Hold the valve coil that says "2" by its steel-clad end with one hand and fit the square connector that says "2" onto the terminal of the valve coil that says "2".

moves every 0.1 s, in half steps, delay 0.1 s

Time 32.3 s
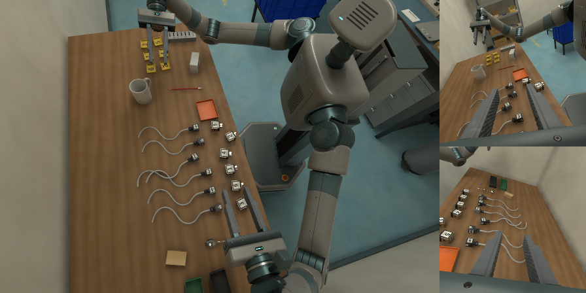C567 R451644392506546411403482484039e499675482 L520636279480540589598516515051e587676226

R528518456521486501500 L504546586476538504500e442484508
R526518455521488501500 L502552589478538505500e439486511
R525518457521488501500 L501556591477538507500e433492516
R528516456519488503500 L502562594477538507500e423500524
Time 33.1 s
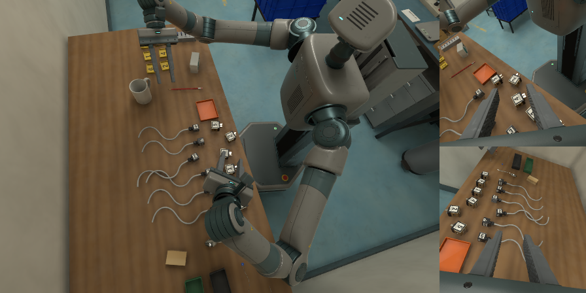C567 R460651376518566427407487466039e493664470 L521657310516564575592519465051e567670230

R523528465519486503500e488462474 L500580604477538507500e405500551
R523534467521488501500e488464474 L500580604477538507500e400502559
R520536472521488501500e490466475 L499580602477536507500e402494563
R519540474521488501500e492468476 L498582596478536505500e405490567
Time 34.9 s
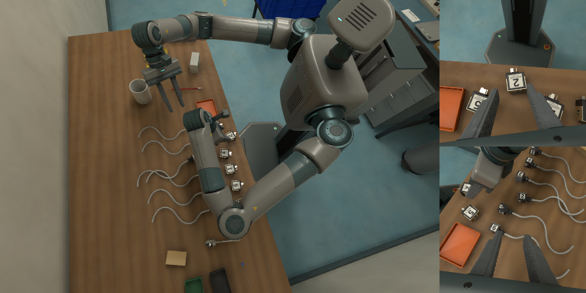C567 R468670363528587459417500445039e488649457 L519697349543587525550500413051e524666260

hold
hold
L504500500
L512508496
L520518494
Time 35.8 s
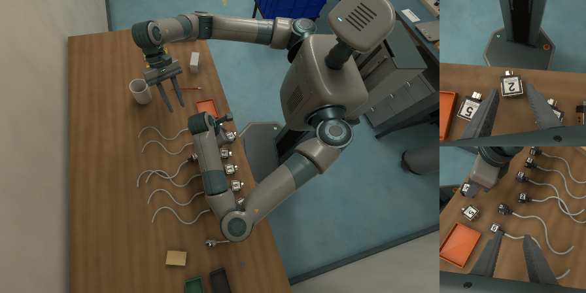C567 R468670363528587458417500445039e488649457 L523702349543587525550500413051e526669258

L512520508
L510514506
L507508504
hold
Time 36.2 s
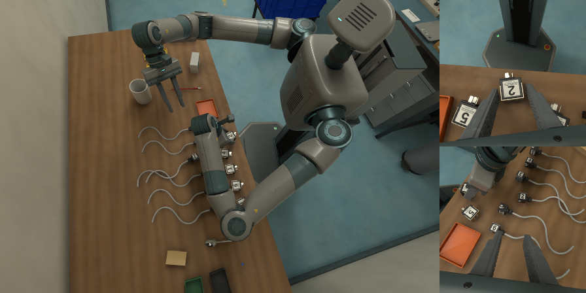C567 R468670363528587458417500445039e488649457 L525706350543587525550500413051e527671258

hold
L502498501502500501460
L502498501502500501460
L502498501500500500460
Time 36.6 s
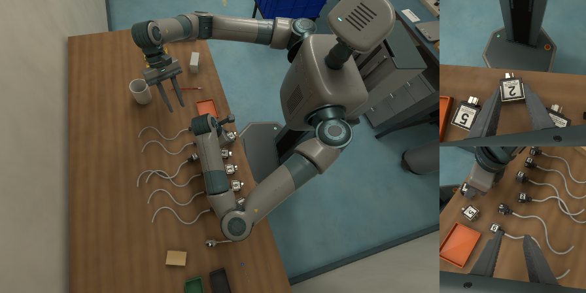C567 R468670363528587458417500445039e488649457 L525706350543587525550500413039e527672258

hold
hold
hold
R507506493 L502464501
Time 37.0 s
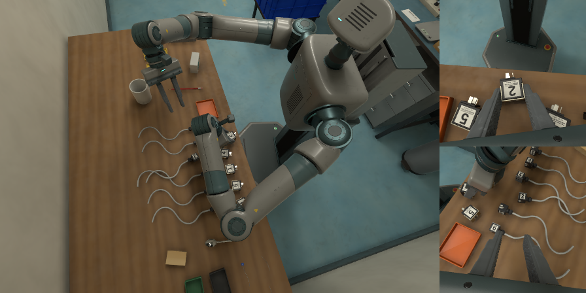C567 R468670363528587458417500445039e488649457 L525706350543587525550500413040e527672258

R512514481 L501432498500496500500
R516522472 L495422492500488500500e498448485
R517524470 L489440484500478500500e515462474
R517524470 L483464475500466500500e533472457
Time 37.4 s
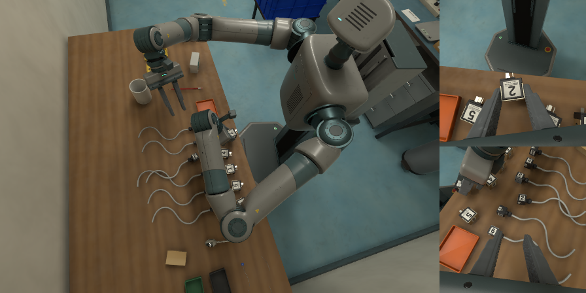C567 R470673360528587458417500445039e488650455 L525697349542587527554500416040e526667258

R517524470 L480482468500460500500
R517524470 L478492467500456500500
R517522470 L477494466500454500500
R517522470 L477494466500454500500
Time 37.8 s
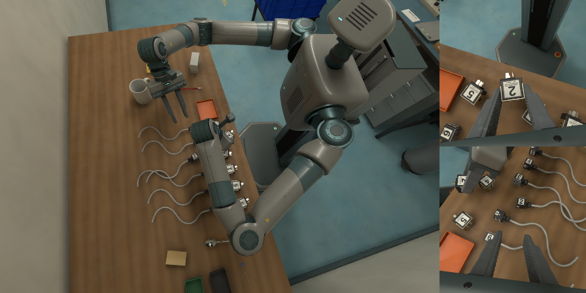C567 R472678354528587459417500445039e488653452 L521694344535587536572500431040e533663250

R517522470 L475494465500454500500
R516522472 L475494465500454500500
R516524472 L473494464500454500500
R516524472 L475494465500454500500
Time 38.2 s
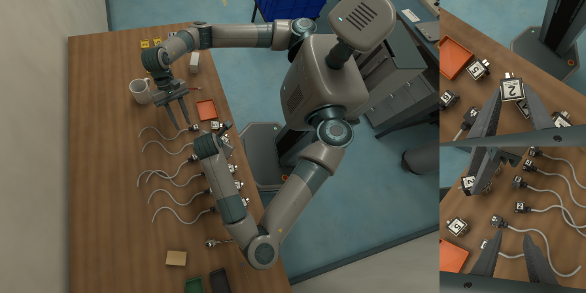C567 R475682349528587459417500445039e488655449 L516693338523587544588500453040e543661241

R516524472 L474494462500454500500
R516522472 L474494462500454500500
R515522474 L474492462500454500500
R515522474 L474494462500454500500
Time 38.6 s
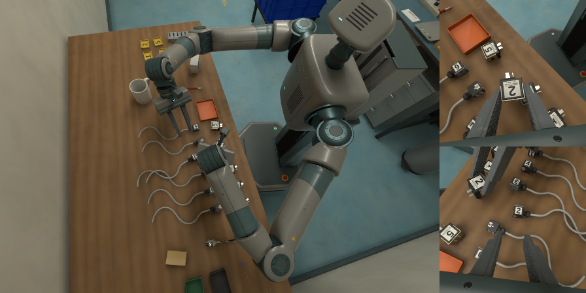C567 R477686343528587459417500445039e489658445 L512693331511587549598500479040e552660234

R513524475 L474494462500454500500
R513524475 L474494462499454502500
R513522475 L474494462499454502500
R513522475 L475494460499454502500
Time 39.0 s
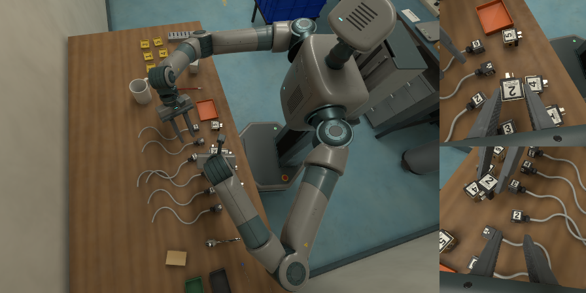C567 R479691339528587459417500445039e489660442 L507692324496587550600500507040e561658229

R512522477 L475494460500454500500e543482480
R513524480499500502500 L474492459500454500500
R513522480 L474492459500454500500
R514522478 L475494458500454500500
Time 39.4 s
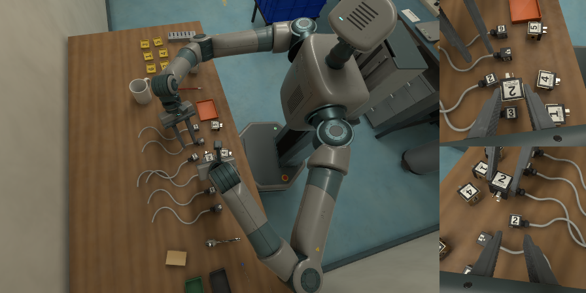C567 R481695334528587459417500445039e490662439 L502691317483587547594500534040e569655226

R512520477 L477494462502458501500
R510514485 L485496471500470500500
hold
R502500501 L498496499
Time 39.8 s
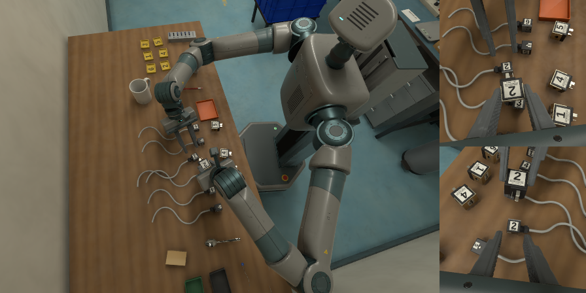C567 R483698331527587458417500445039e490665436 L498691310473587542584500555040e575653224

hold
hold
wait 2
R509508494
R516518486
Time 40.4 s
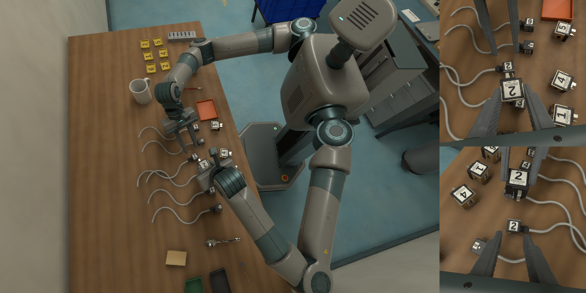C567 R483699331527587458417500445039e490665436 L498691310473587542583500555040e574653224

R519526481
R515524484
R509520489
R506514494
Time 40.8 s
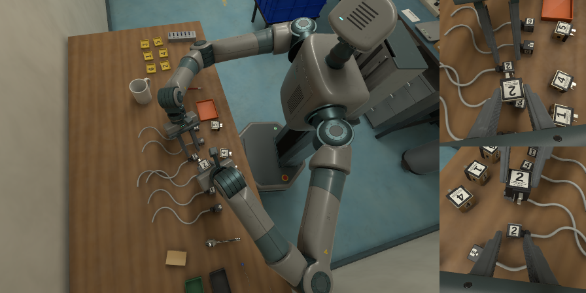C567 R485702328528587458417500445039e491667434 L498691310473587542583500555040e574653224

hold
hold
hold
R502498501500500500461
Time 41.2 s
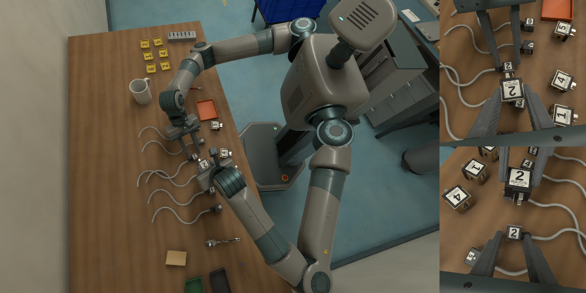C567 R485704327527587458417500445039e491668433 L498691310473587542583500555040e574653224

hold
hold
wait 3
R502470504e499492494
R502440504
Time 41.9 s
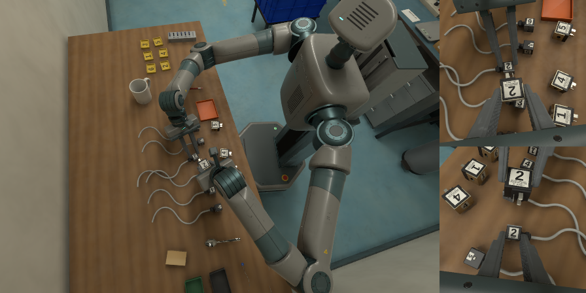C567 R485705327528587458417500445027e491668433 L498691310473587542583500555040e574653224

R498416506
R498416506
R504440498500498500500
R512466484
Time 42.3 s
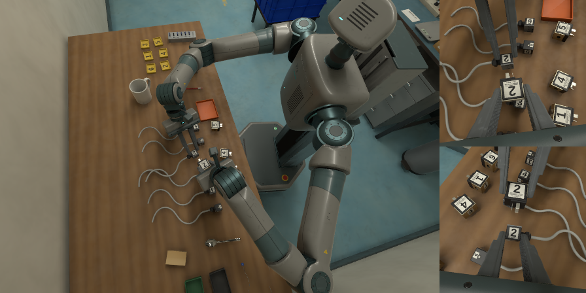C567 R485695327527587458417500445027e490662432 L498691310473587542583500555040e574653224

R517486478
R516494479
hold
hold
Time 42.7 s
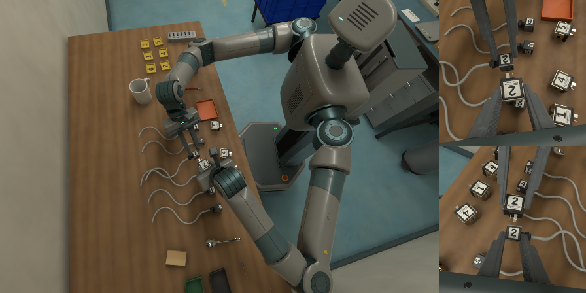C567 R487689324528587459417500444027e490659429 L498691310473587542583500555040e574653224

hold
R506498499502500501500
R509496494503500502500
R510496492
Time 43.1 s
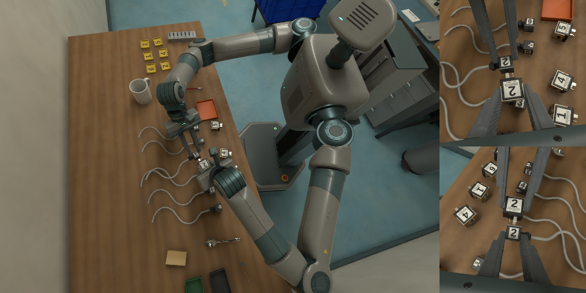C567 R488689323528587459417500444027e490659428 L498691310473587541583500555040e574653224

R509496494
R505496496
R505496496 L501498503
R506498494 L500496504502500501500
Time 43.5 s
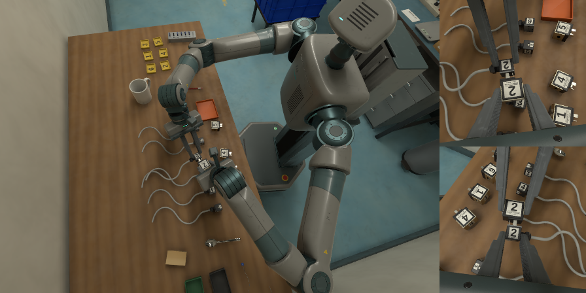C567 R489689322527588460417500444027e490658427 L498691310473587541583500555040e574653224

R509498494
L498496506
hold
L498496506501500503500
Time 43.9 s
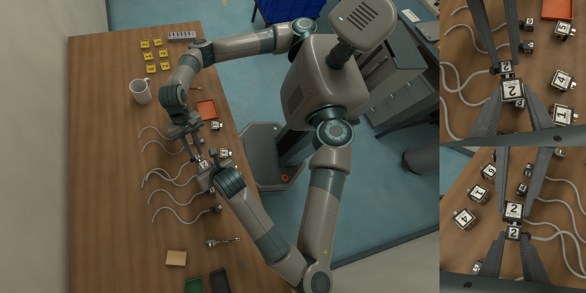C567 R489689321527588461417500444027e490658426 L498691310473587542583499555040e574653224

hold
hold
R510498495 L500494507503500502500
R512500493 L497494508
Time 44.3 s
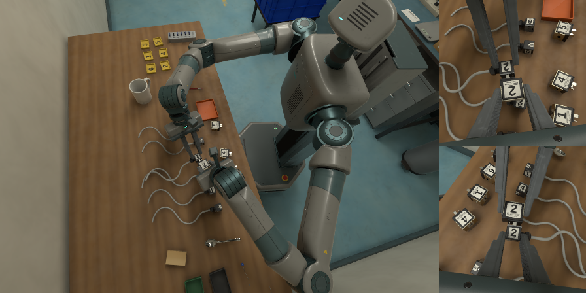C567 R489689321527588461417500444027e490658426 L498691310473587541583500555040e574653224

R514500490497500498500 L496492509
R515502488 L495492511505500503500
R516502486
R517502485495498497500 L494490513506500506500
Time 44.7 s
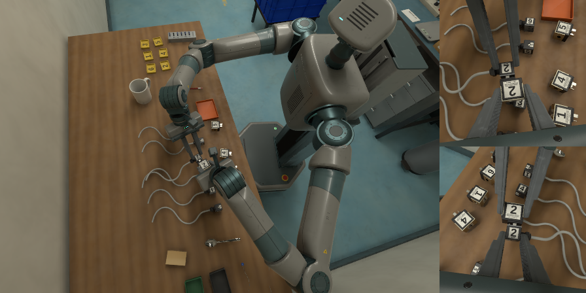C567 R489689320526588460417500445027e491658425 L498691310473587541583499556040e574653224

R518502483 L493490515
R520502484
R520504484493500496500 L493488519508502505500
R519504486
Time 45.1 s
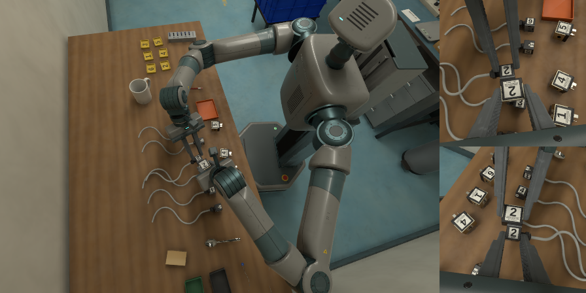C567 R490689320527588460417500444027e491658425 L498691310473587541583500556040e574653224

L492488516
L492488516507500507500
hold
hold
hold
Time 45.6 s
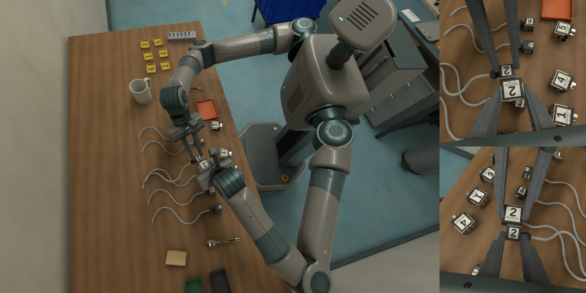C567 R490689319527587459417500445027e491658425 L498691310473587542583499555040e574653224

hold
R513502491497500498500 L494492513506500506500
R508498495500500500500 L497494508504500505500
R504498500 L501496503502500504500
R502498504502500501500 L503498499502500501500
R501498506 L503498499500500500500
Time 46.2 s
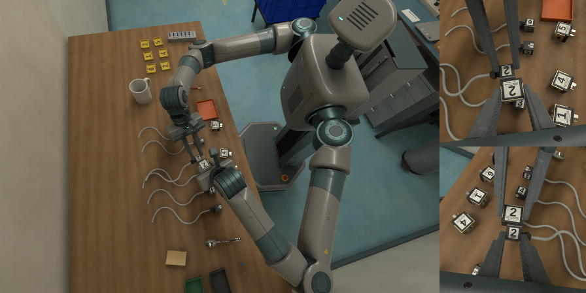C567 R490689320527588460417500445027e491658425 L498691310472586542583500555040e575653224

hold
R500498504
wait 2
R502498504
R503498502500500500515 L502496501
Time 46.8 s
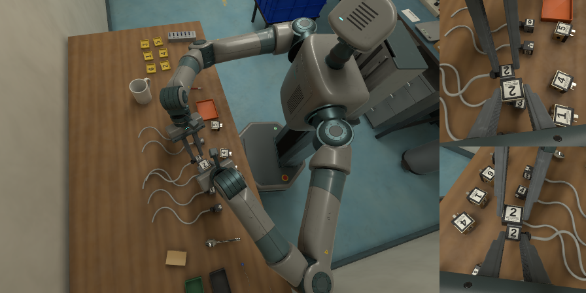C567 R490689320527588460417500445027e491658425 L498691310472586542583499555040e575653224

hold
hold
hold
R501494503
R496478509
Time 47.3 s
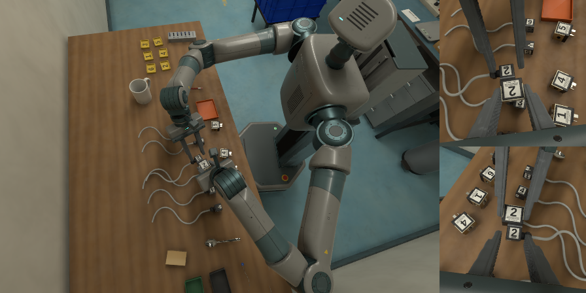C567 R490689320527588460417500445042e491658425 L498691310472586542583499555040e575653224

R490458520500500500535 L499500509
R483440530498500499500 L481516533
R480430535 L464536560
R476422541496500500500 L462548563
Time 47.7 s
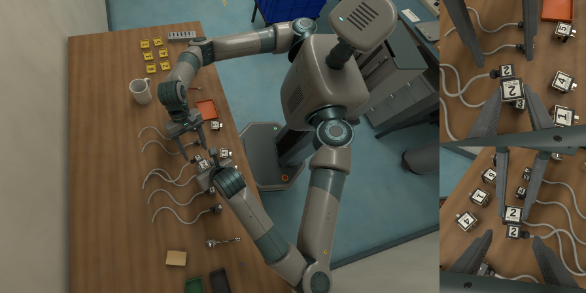C567 R489683322527588460417500445077e490654426 L497691311472586542583500555040e573654224

R473420542494500498500 L471552548
R484440532 L487550525501500503500
R495466516 L498548511
L501536503e503510502
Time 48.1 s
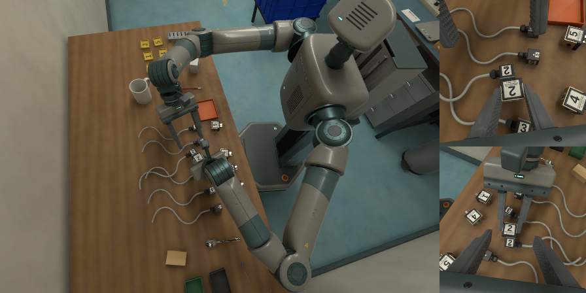C567 R484671328528586458417500445077e489648431 L491701320473587542583499555040e564660229

L502524501
hold
hold
hold
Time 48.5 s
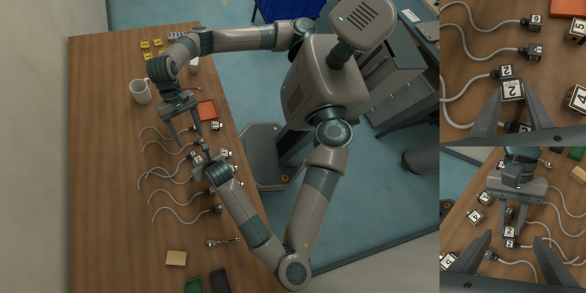C567 R484670329528586458417500445077e489647431 L491706320472586542583500555040e565661229

hold
L502498501500500500510
hold
hold
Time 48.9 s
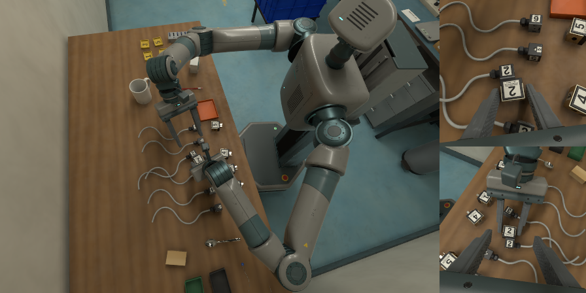C567 R484670329528586458417500445077e489647431 L491706320472586542583500555050e565661229

hold
L503494502
L510476492
L516452482500500500527
L521426471
L525410468
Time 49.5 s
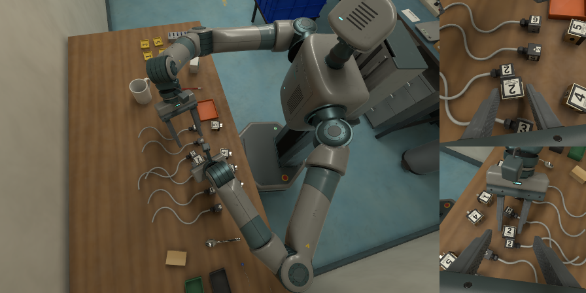C567 R484670329528586458417500445077e489647431 L492703319472586542583500555051e566660228

L526398467
L522394469
L516420479
hold
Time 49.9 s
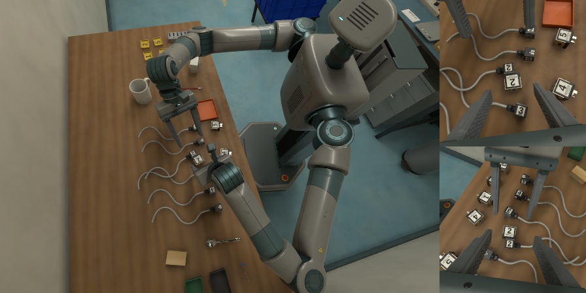C567 R484670329528586458417500445077e489647431 L496687313472586542583500556077e571653225

L506488499
hold
hold
hold
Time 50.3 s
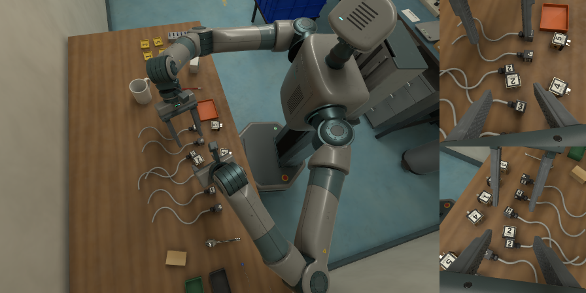C567 R484670329528586458417500445077e489647431 L497682311472586542583500555077e571651225

hold
L501498503
hold
hold
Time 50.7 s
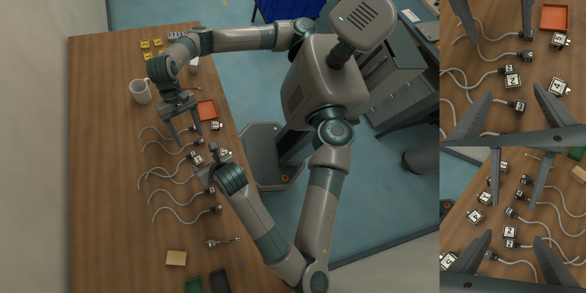C567 R484670329528586458417500445077e489647431 L497682311472586542583500555077e571651225

hold
hold
hold
hold
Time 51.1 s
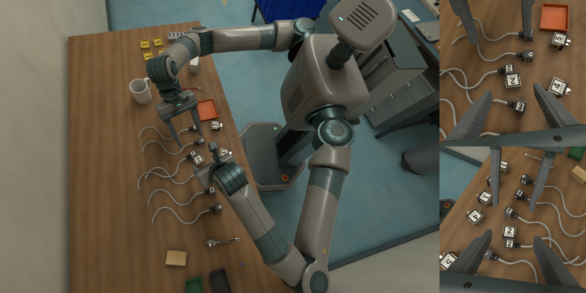C567 R484670329528586458417500445077e489647431 L497682311472586543583500555077e571651225

done
